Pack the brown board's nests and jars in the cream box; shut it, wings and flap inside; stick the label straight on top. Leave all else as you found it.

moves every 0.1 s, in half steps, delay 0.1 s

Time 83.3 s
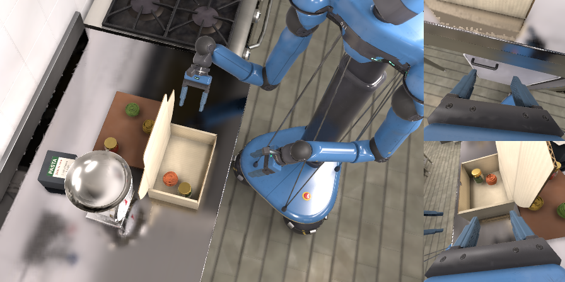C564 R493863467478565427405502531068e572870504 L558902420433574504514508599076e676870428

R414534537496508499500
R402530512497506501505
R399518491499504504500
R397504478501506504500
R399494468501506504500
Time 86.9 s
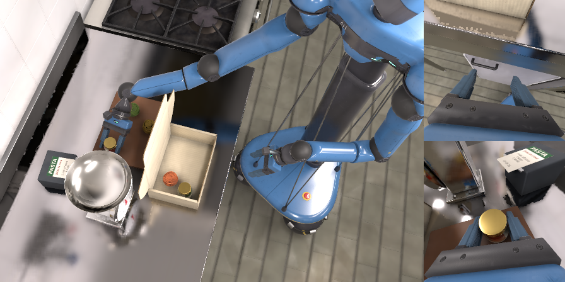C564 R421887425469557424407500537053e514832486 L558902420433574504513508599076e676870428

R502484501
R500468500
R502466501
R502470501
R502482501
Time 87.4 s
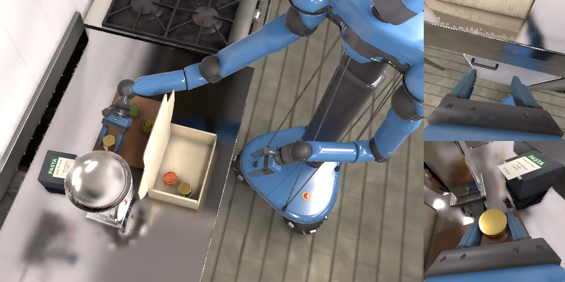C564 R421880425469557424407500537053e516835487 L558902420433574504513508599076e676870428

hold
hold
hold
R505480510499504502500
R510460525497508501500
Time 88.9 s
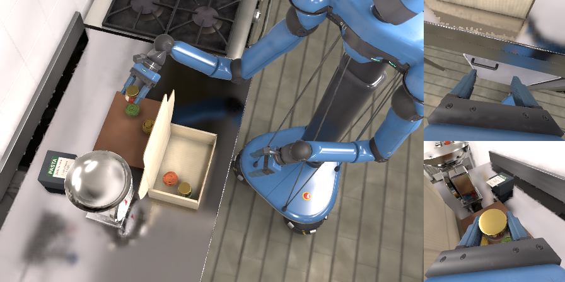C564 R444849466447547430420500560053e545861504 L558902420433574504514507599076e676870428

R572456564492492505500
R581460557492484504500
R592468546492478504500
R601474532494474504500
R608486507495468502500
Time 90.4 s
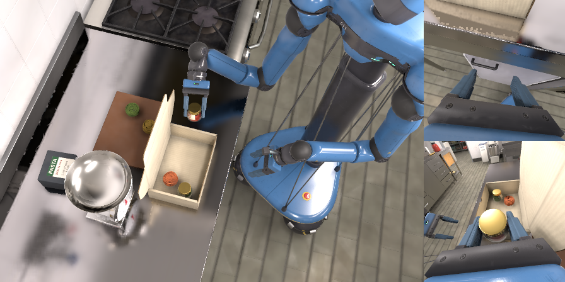C564 R501856441499550413400500501053e569869500 L558902420433574503513508599076e676870428

R499548404511490500500
R496550405511492500500
R494552404512492502500
R493554406512492502500
R493558413512494502500
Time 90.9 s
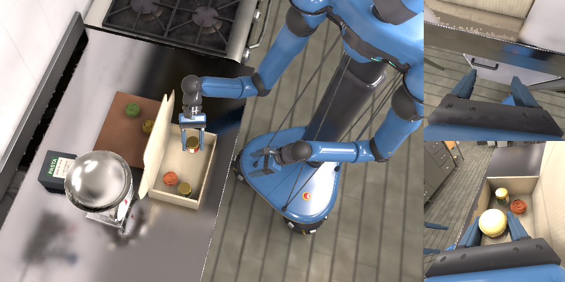C564 R500871414506560420400500492053e563867492 L558902420433574503513508599076e676870428

R493568425510496502500
R495574443506496500500
R496564469504498501500
R497546490501500503510
R500524500500500500508
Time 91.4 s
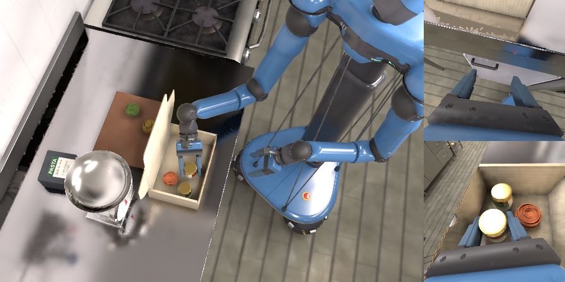C564 R499888402508564424401500490053e561866487 L558902420433574504513507599076e676870428

R502508501
hold
hold
hold
R500496500 L500496500
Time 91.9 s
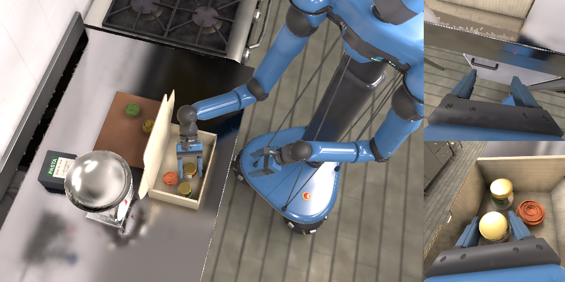C564 R499889402508564424401500490061e562866487 L558902420433574504513508599076e676870428

R500486500e500488500 L500488500e498488499
R500474500e500474500 L500476500e498474499
R500464500e500464500 L500464500e498464499
R500456500e498460499 L500454500e498460499
R500450500e498458499 L500448500e498460499
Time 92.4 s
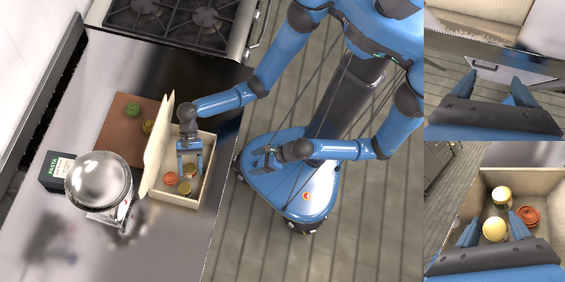C564 R499881402508564424401500490061e561859487 L558894420433574504514508599076e676863428

R500454500e500460500 L500454500e498460499
R500460500e500460500 L500460500e500460500
R500460500e500460500 L500462500e500460500
R500460500e500460500 L502460501e500460500
R500458500e500460500 L502458501e500460500
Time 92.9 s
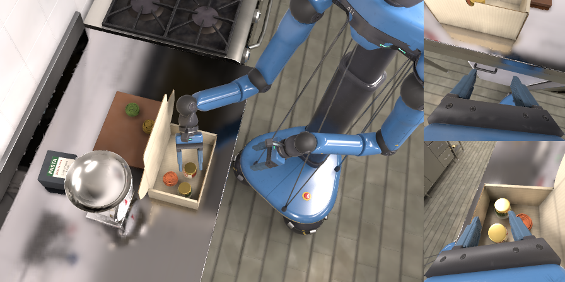C564 R499869402508564424401500490061e561848487 L558882420433574504513508599076e675852428

R500460500e500460500 L500460500e498460499
R500460500e502460501 L500462500e498460499
R500462500e502460501 L500462500e500460500
R502462501e502460501 L500460500e500460500
R502460501e502460501 L500460500e498460499
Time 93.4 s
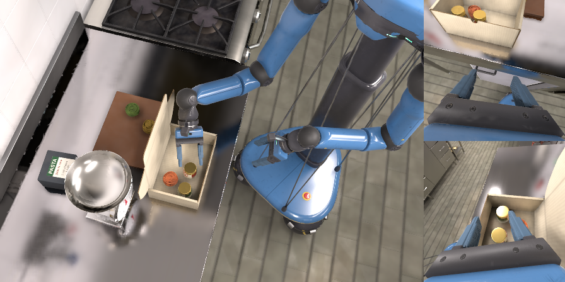C564 R499857402508564424401500490061e561836487 L558870420433574504514507599076e675841428

R500458500e500460500 L500458500e498460499
R500462500e500460500 L500462500e500460500
R500470500e502460501 L500470500e502460501
R500482500e502472501 L502484501e502472501
L502494501
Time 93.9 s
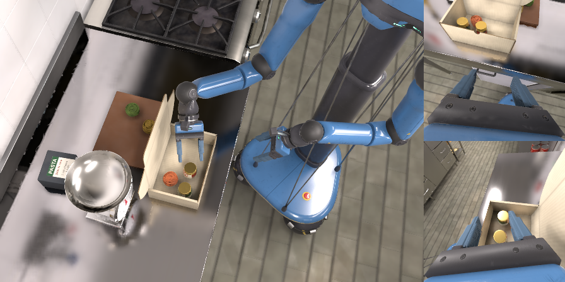C564 R499849402508564424401500490061e561826487 L558862420433574504513508599076e676830428

hold
hold
R500498500
hold
R501500509
R507506528501500503500
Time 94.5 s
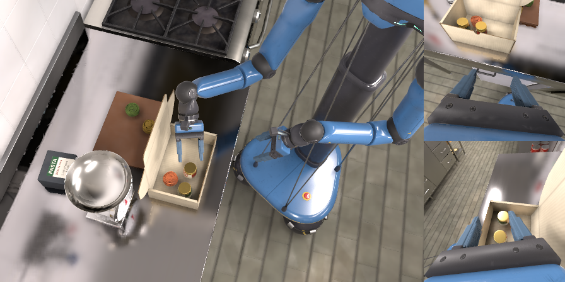C564 R499849402508564424401500490061e562826487 L558862420433574504513508599076e676830428

R510512550501500504500
R512518572502500505500
R515520588502498505500
R514522597502500505500
R511526600504502506500
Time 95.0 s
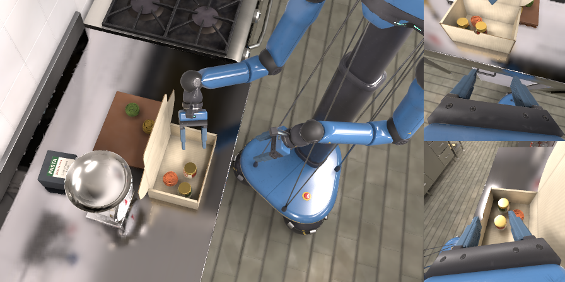C564 R502853420505565425401496489061e572830496 L558862420433574504514507599076e676830428

R508526601506504502500
R502524601506506500500
R495524602509510499500
R486524603510514495505
R474524601510518489500
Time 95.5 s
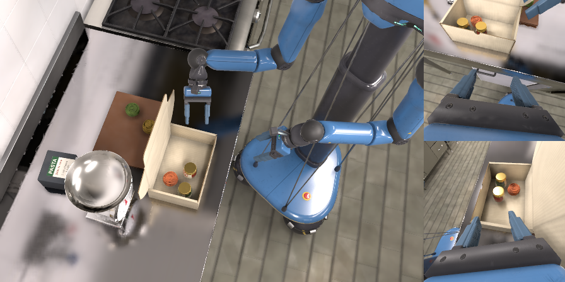C564 R502860449499570428400495496061e581831501 L558862420433574504514507599076e676830428

R459522596512522485508
R440518583514528486500
R422514568515528488504
R408512550513524492500
R400512530512518496503
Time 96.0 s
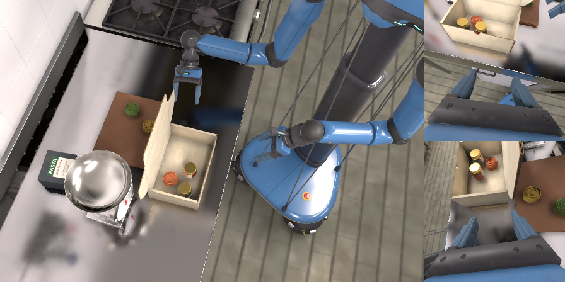C564 R487865471493577437402506519073e568829503 L558862420433574504513508599076e676830428

R399512504512510502500
R402510477512504507500
R419510447515498505500
R442510432514496503500
R465510432512494502500
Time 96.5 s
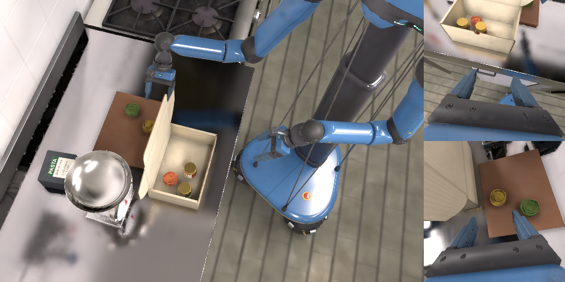C564 R462869466489584447403502524076e547822500 L558862420433574503513508599076e676830428

R480512444508496503500
R488518462506498502500
R495518479
R499510491
hold
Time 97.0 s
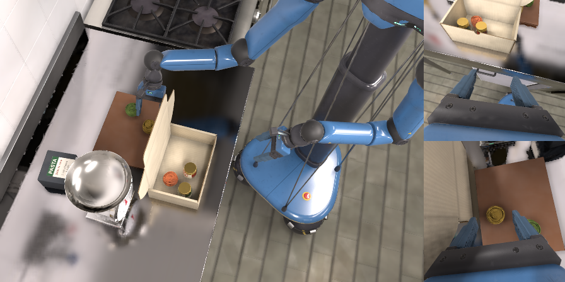C564 R458873455489587452402500521076e543820495 L558862420433574504513508599076e676830428

hold
L500500500
R501506498
R498522495
R495538490500498500497
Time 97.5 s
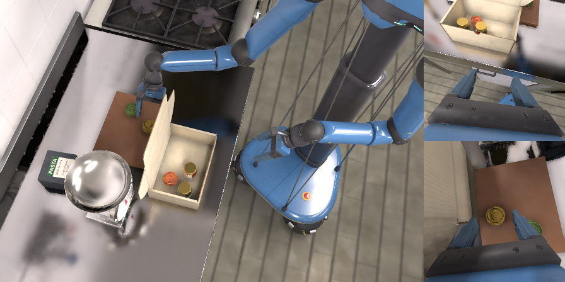C564 R457876454489587451402500521076e543819495 L558862420433574504513508599076e676830428

R497548486498498499496
R497550486
R498542487
R499528491
R499512496502500501497
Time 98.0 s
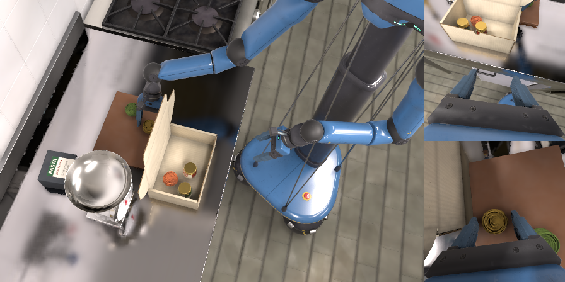C564 R457888451490586451402500520069e539817494 L558862420433574504513508599076e676830428

R500502500
R499500502500500500497
hold
R500500500499502502497
hold
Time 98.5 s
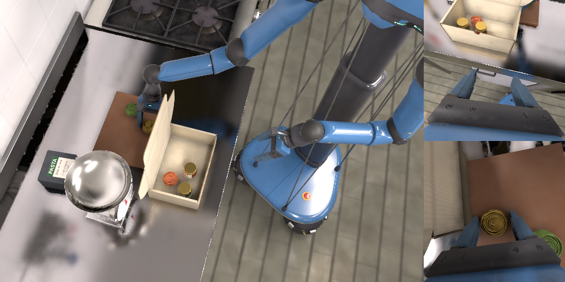C564 R456888451489586451402500521063e539817493 L558862420433574504513508599076e676830428

R502500501500500500497
R500498500
R500498500500500500497
hold
R500500500500500500497
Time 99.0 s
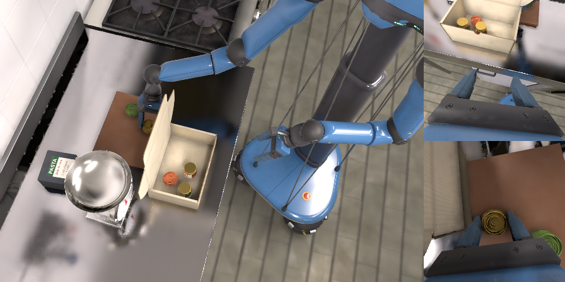C564 R456888451489586451402500521057e539817493 L558862420433574504513508599076e676830428

hold
hold
R500494500
R500480500
R500468500
R500468500
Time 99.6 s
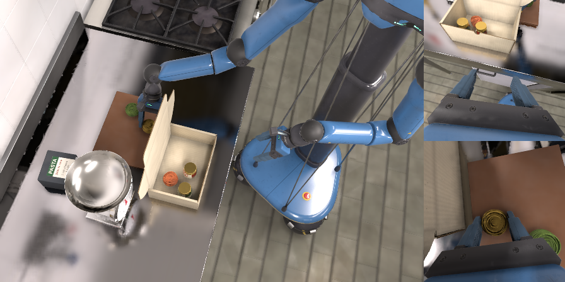C564 R456885451489586451402500521056e540818494 L558862420433574504513508599076e676830428

R502476501
R502488501
hold
hold
R502484511498500499500
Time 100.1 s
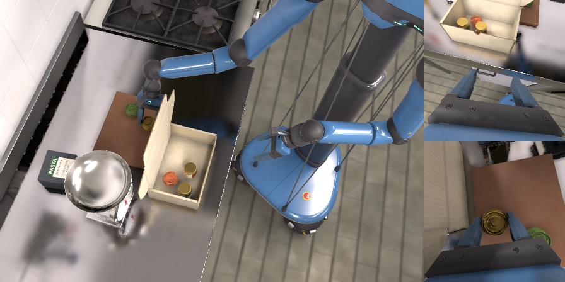C564 R457881451489586451402500521056e541818494 L558862420433574504513508599076e676830428

R507466528496502501500
R515462552490504503500
R523464572486504503500
R534464582484506503500
R545464580484506503500
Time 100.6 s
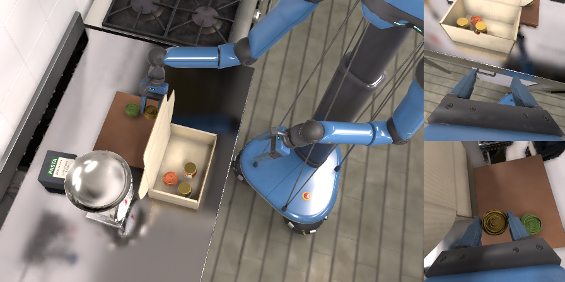C564 R462871467485581443403500525056e550824501 L558862420433574504514507599076e676830428

R566466560489504502500
R583466534491502501500
R594468500
R597472471
R594472453
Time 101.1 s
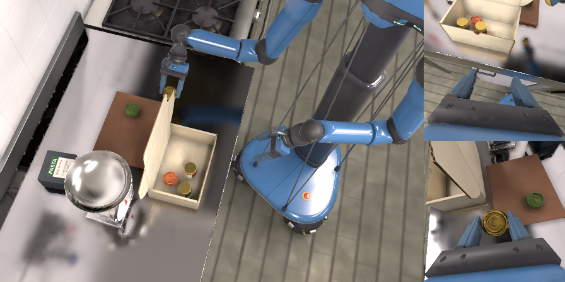C564 R481863474482577438404500527056e573830503 L558862420433574504513508599076e676830428

R588472445503498499500
R584472439503496499500
R579474435503496499500
R571478426503496497500
R561482418503496497500
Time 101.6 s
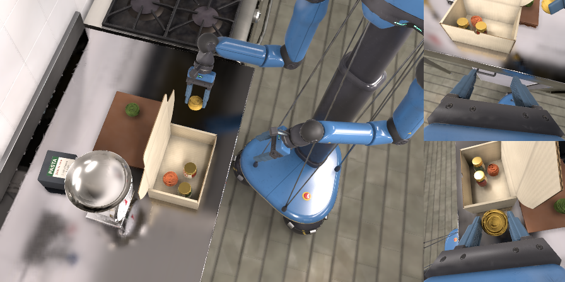C564 R507855455485579441403500525056e591831503 L558862420433574504513508599076e676830428

R537496409505498498500
R511514406505498498500
R476534413505498498500
R448548426507500498500
R433556438507500498500
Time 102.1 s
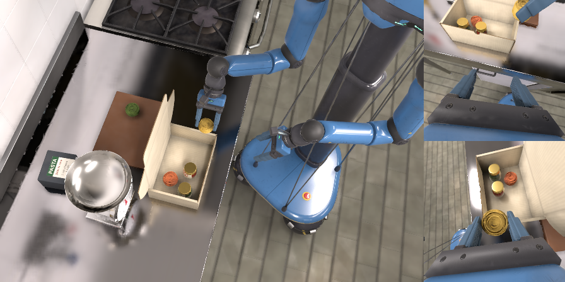C564 R508859434487582445403500523056e583831500 L558862420433574503513508599076e676830428

R428560446507500498500
R428562453507500498500
R430566458504500499500
R441574468504500499500
R456578480
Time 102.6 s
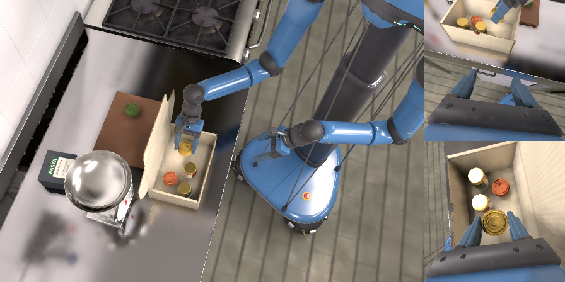C564 R489877420489586450403501523056e564827489 L558862420433574503513508599076e676830428

R476564491
R492546499502502501509
R497524501
hold
R500500500499500502500
